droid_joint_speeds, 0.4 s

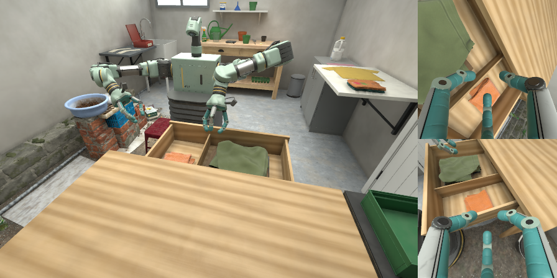R joints 92 56 -82 105 -83 61 -102, 536 -144 937, 27 72 -64, 71 -60 -38, 44, tips 0 -30 147, 26 15 147, -26 15 147. L joints 130 46 -126 128 -132 71 65, 528 219 923, 62 -3 -79, 78 -3 62, 50, tips 0 33 147, 29 -16 146, -29 -17 147. Torso joints 209. Base. Camera 1221 368 1358, -80 -19 -57, -24 97 1

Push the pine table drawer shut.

[-0.02, -0.04, -0.01, -0.08, 0.02, 0.01, -0.06, 0.69, 0.000, 0.000, 0.000, 0.000, 0.000, 0.000, 0.000, 0.000, 0.000, -0.04, -0.02, 0.00, -0.07, 0.02, -0.03, -0.03, 0.65, 0.000, 0.000, 0.000, 0.000, 0.000, 0.000, 0.000, 0.000, 0.000, 0.000, -0.174, 0.030, -0.002]
